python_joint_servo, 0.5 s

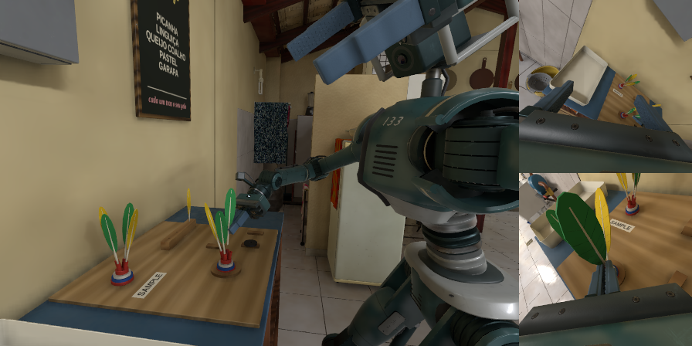R joints 52 48 -70 113 61 -35 -166, 484 -52 117, 44 70 -56, 78 -61 -15, 3. L joints 87 112 -29 133 108 -80 -124, 302 378 467, 82 -3 -57, 22 -91 36, 110. Torso joints 375. Base. Camera 314 648 396, 13 -98 -16, -99 -14 3
right.servo_j([0.909, 0.844, -1.224, 1.971, 1.059, -0.610, -2.890])
right.gripper.move(0.003)
left.servo_j([1.517, 1.946, -0.508, 2.329, 1.884, -1.397, -2.168])
left.gripper.move(0.110)
torso.move(0.375)
base.move(0.000, 0.000, 0.000)

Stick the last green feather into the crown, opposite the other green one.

right.servo_j([0.885, 0.824, -1.237, 1.945, 1.028, -0.586, -2.891])
right.gripper.move(0.004)
